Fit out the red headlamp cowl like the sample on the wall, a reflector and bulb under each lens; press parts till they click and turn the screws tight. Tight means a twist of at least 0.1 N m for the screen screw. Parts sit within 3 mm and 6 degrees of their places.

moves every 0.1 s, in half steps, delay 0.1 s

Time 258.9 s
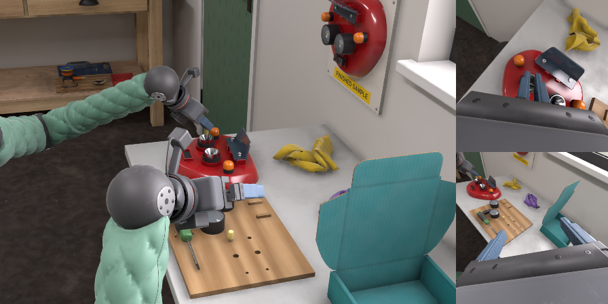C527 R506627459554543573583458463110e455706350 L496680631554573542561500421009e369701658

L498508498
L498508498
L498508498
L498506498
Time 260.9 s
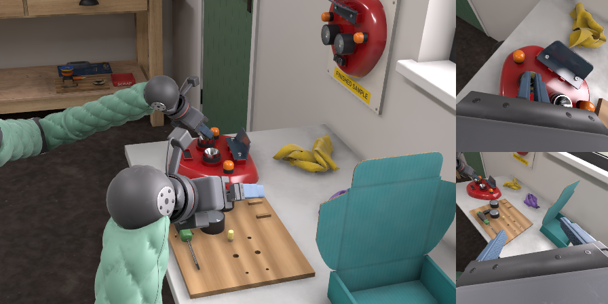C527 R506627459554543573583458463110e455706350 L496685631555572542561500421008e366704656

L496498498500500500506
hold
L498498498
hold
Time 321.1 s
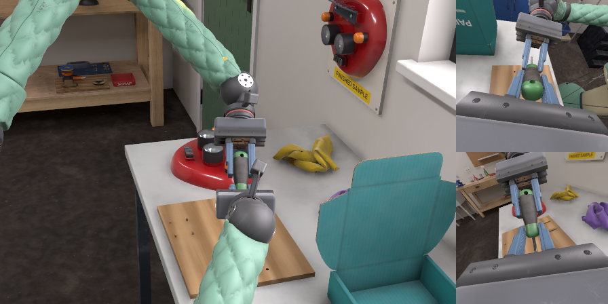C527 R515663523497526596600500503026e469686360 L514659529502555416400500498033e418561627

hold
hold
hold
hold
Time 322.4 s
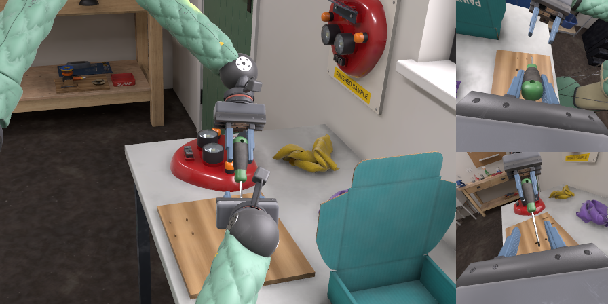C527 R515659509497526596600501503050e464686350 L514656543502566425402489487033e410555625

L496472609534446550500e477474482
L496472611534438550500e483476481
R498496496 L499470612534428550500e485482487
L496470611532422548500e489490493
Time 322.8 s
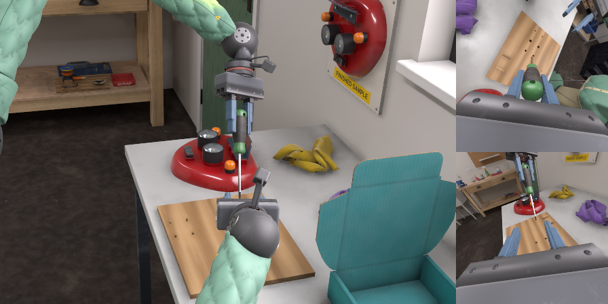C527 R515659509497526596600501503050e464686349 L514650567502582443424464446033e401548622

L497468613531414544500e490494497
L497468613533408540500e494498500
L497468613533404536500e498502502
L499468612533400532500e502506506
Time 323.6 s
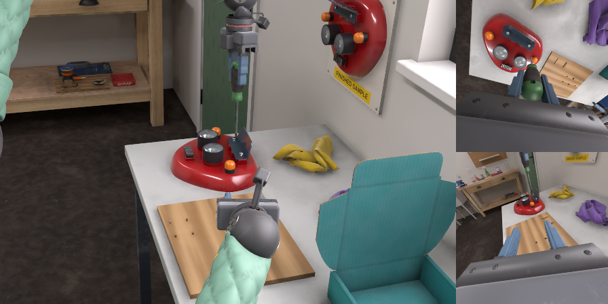C527 R515659509497526596600501503050e464686349 L514639612501599485548486413033e390548624

R498498500 L498538576514400505500e521544539
L498546548506408502500e527526516
L498536524502412502500e528510502
L497524512502414500500e531498490
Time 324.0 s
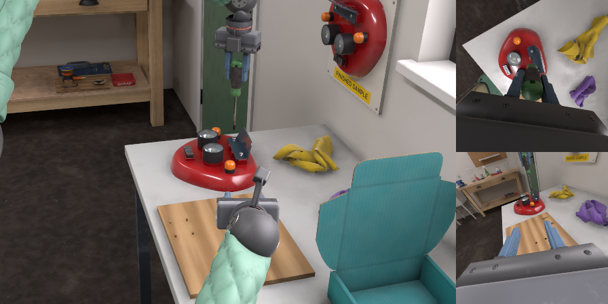C527 R515659509497526596600501503050e464686349 L513646632500600499597500474033e390555632

L496508506502422500500e524502496
L496500500500430500500e522504498
L496498500500438500500e519512507
L498496498500448500500e518508505
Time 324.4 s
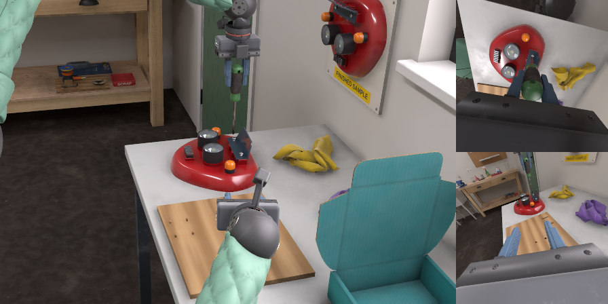C527 R515659509497526596600501503050e464686349 L513649634500600500595500532033e392554631

L498496498500470500500
L498494498500490500500
hold
hold
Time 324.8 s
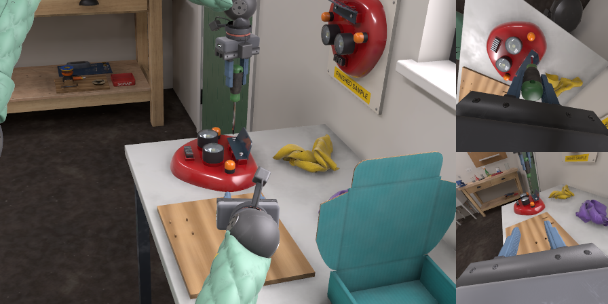C527 R515659509497526596600501503050e464686349 L513649634500600500584500554033e392554631

L500502498
L502508498
L500510498
L498508498
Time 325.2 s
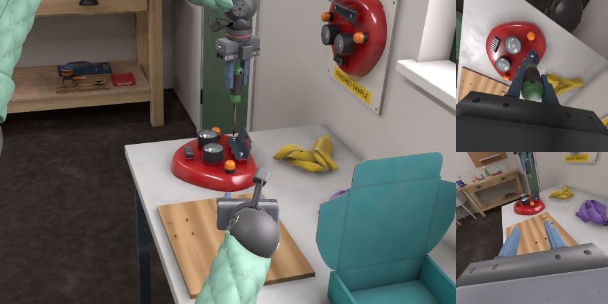C527 R515659509497526596600501503050e464686349 L514650634500600500584500554033e393555631

L496508498
L496506498
L496504498
hold
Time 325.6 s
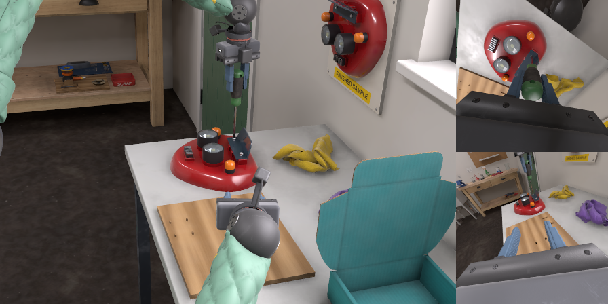C527 R515659509497526596600501503050e464686349 L514653634500600500584500554033e393555631

hold
L498504498500546502500
L498504498500592500500
L498504498498612500500
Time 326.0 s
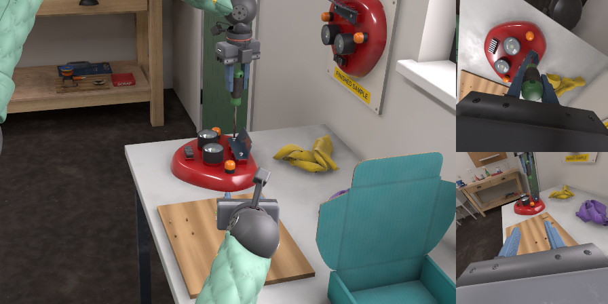C527 R515659509497526596600501503050e464686349 L514653634500600500586500551033e393557633

L498506498498614500500
L498506496498616500500
L498506496498616498500
L498506496496616498500
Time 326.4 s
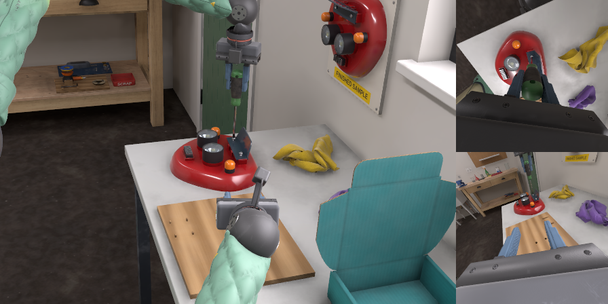C527 R515659509497526596600501503050e464686349 L514653634499600501593501463033e390570644

L498506496496614498500
L498506496496614498500
L498506494496616498500
L496506496496614498500
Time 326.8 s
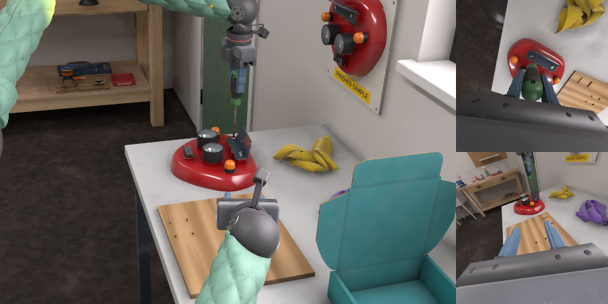C527 R515659509497526596600501503050e464686349 L514653634499600502534502406033e389584652

L496506496496616498500
L496506496496614500500
L498506496496610500500
L498506496496582500500
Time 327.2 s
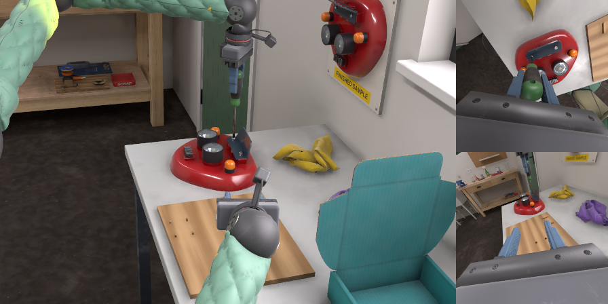C527 R515659509497526596600501503050e464686349 L513653634499600502452502412033e389596658

L496506498496556498500
L496506498496542498500
L498506498496538500500
L498506496496538500500
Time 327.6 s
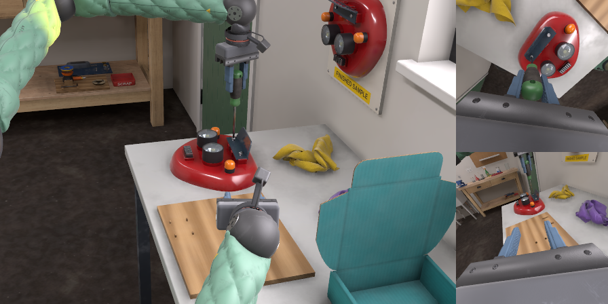C527 R515659509497526596600501503050e464686349 L513653634500600502419501441033e389602660

L498506496496538500500
L496506496496538498500
L496506498496538498500
L498506498496540500500
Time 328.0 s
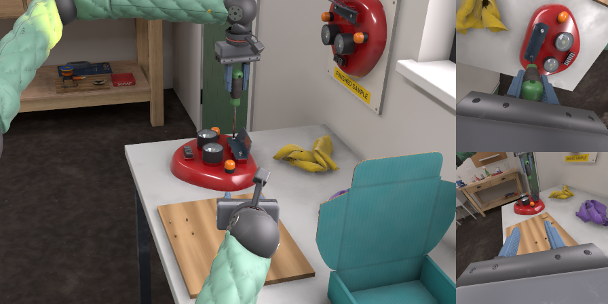C527 R515659509497526596600501503050e464686349 L513653634500600502405500468033e390605661

L498506498496540500500
L498506496498538498500
L496506496498542498500
L498506498496568500500
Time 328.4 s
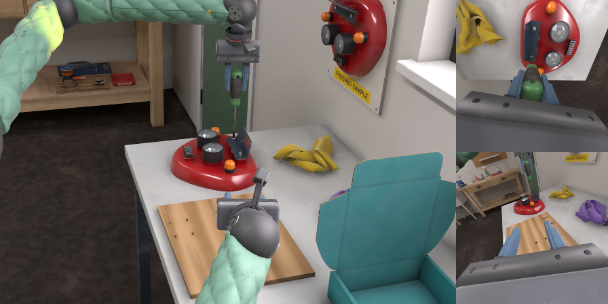C527 R515659509497526596600501503050e464686349 L513653634500600502400500496032e390608662

L498506498496592500500
L498506498496580498500
L496506498496556498500
L498506498496542498500
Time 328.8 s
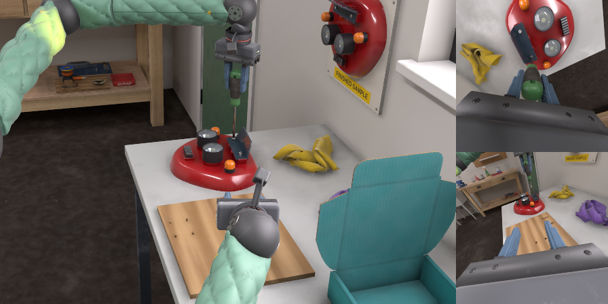C527 R515659509497526596600501503050e464686349 L513653634499600502412499548032e391612663

L498506498498538498500
L498506498498536498500
L498504498498534498500
L498498498496510498500e510508499
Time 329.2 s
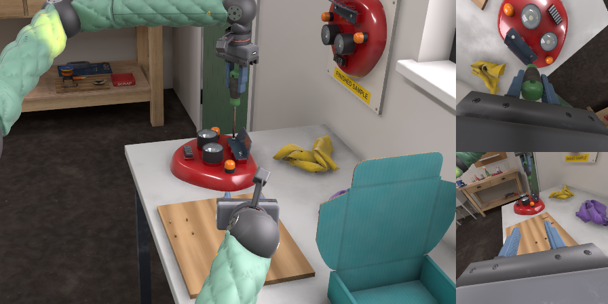C527 R515659509497526596600501503050e464686349 L513653634499600501430499571032e391615663

L498492496498478498500
L498490496498438498500
L496490496498406498500
L496492496500390498500
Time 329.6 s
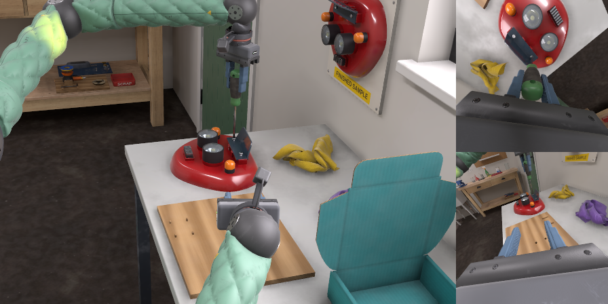C527 R515659509497526596600501503050e464686349 L514652634499600500420499560032e391614663

L496494496500386500500
L496496498500390500500e507462487
L496496498500390500500
L498496498502414500500
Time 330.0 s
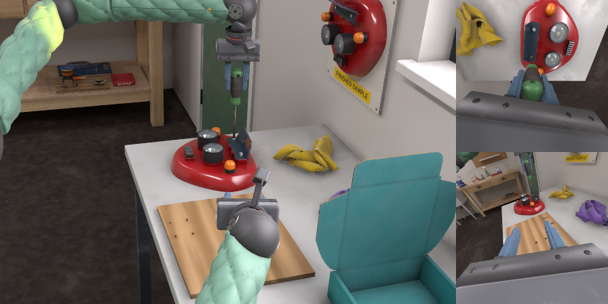C527 R515659509497526596600501503050e464686349 L513652633500600500401500483032e390607662

L498496498502446500500
L496496498500460498500
L496496498500462498500
L496494498500462500500
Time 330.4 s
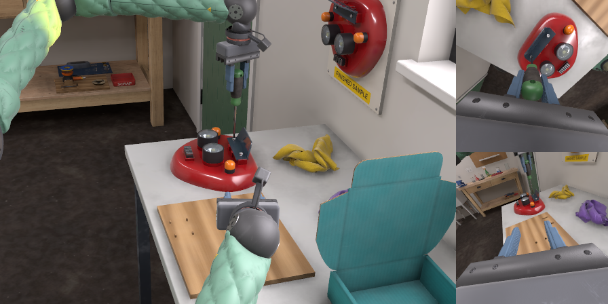C527 R515659509497526596600501503050e464686349 L514652633500600500419500441032e389602660

L498496498500462500500
L498496498500462500500
L496496498500462500500
L496496498500464500500
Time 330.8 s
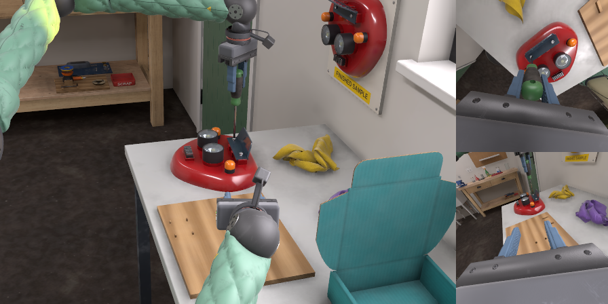C527 R515659509497526596600501503050e464686349 L514652633500600500442500419032e389598659

L498496498500464500500
L498494498500462500500
L498494498500460500500
L498496500500436500500
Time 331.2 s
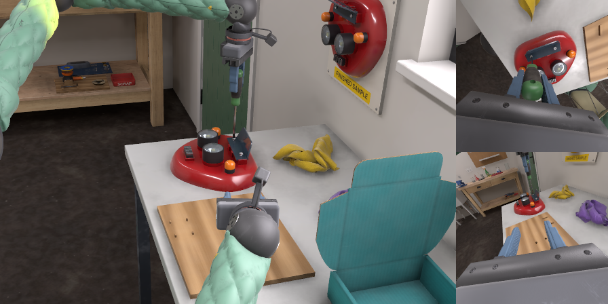C527 R515659509497526596600501503050e464686349 L514652633500600500463500407032e389594657

L498496500500410500500e515462481
L496496498502418500500
L496496498502442500500
L496496498500460500500
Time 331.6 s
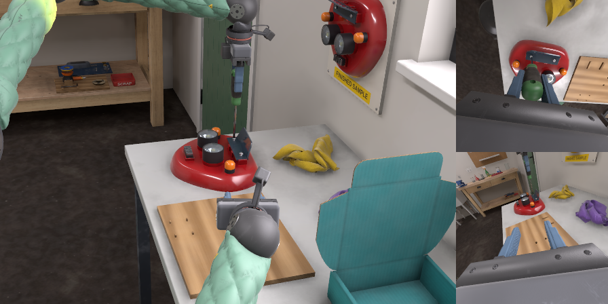C527 R515659509497526596600501503050e464686349 L514652633500600500520500402032e389587654

L498496498500464500500
L498496500500464500500
L498496500500458500500
L498496498500434500500
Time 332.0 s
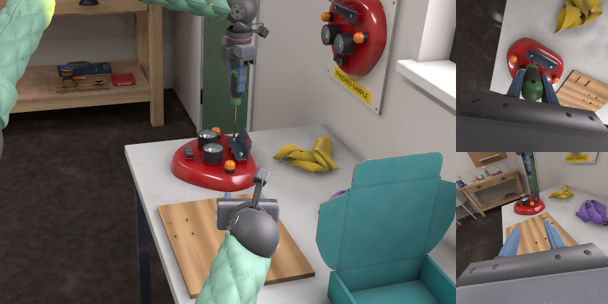C527 R515659509497526596600501503050e464686349 L514652633499600500547500412032e389582652

L498494498502406500500
L496494498502394500500
L496494498500388500500
L496496500500386500500
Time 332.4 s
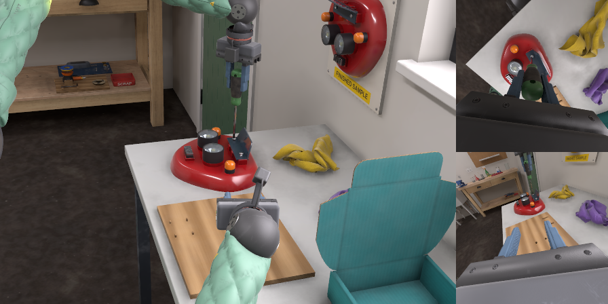C527 R515659509497526596600501503050e464686349 L514652634499600500590501456032e389572645

L496496500500388500500
L496496500500386500500e532444445
L496496500500394500500
L498502500502424500500e532474467
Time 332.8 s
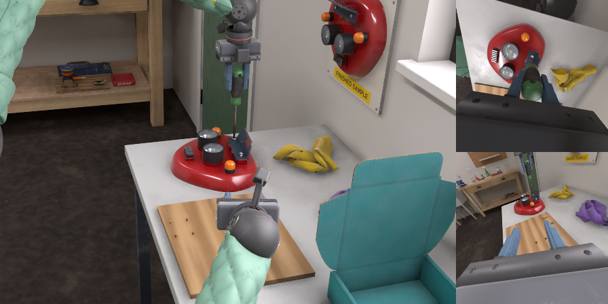C527 R515659509497526596600501503050e464686349 L514652634500600499593500537032e392558634

L498508498502466500500e524504498
Le519516511
L496506500498498500500
hold
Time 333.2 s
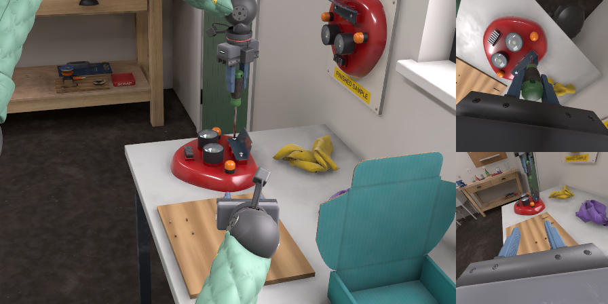C527 R515659509497526596600501503050e464686349 L514653634500600500574500567032e393554630

hold
L498506496500548500500
L498506496500596500500
L498506498498614500500
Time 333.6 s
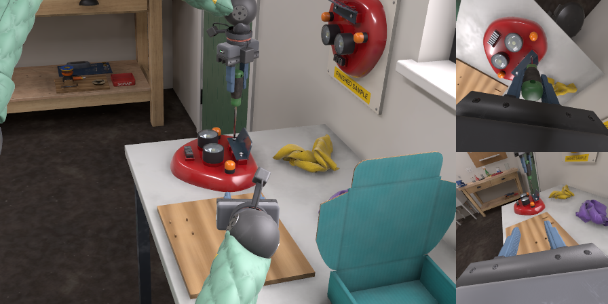C527 R515659509497526596600501503050e464686349 L514653634500600501581500558032e393556632

L498506498496616500500
L498506496496616500500
L498506494498612500500
L496504494498586500500
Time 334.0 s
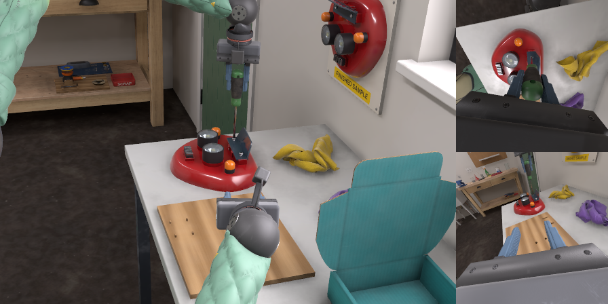C527 R515659509497526596600501503050e464686349 L514653634499600501598501480032e390570644

L496504496496558498500
L496504496496544500500
L498504496496540500500
L498504496498540500500
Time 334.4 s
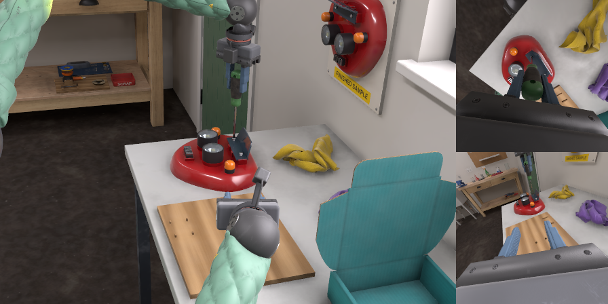C527 R515659509497526596600501503050e464686349 L514653634500600501577501437032e389578649

L496504496496544500500
L496504496496570500500
L496504496496600500500
L496504496496614500500
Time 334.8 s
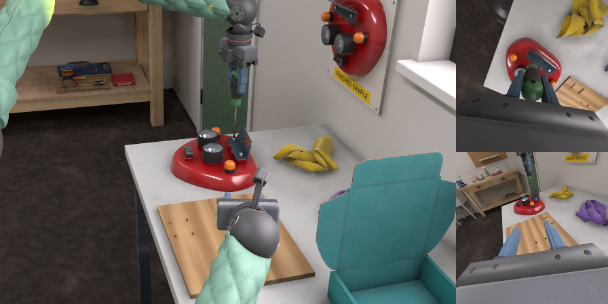C527 R515659509497526596600501503050e464686349 L514653634500600501549501413032e389583652

L496504496496616500500
L496504496498616500500
L496504496498610500500
L496504498496586500500
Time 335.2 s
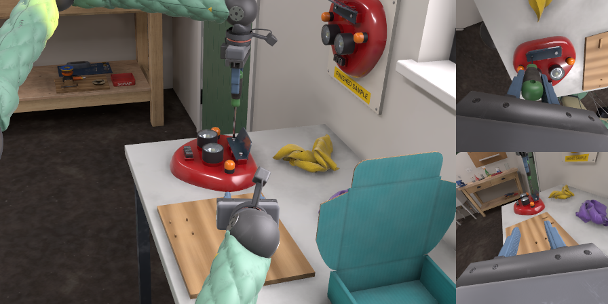C527 R515659509497526596600501503050e464686349 L514653633500600501480501402032e389595658

L496504498496556500500
L496504498498542500500
L496504498498540500500
L496504498498540500500
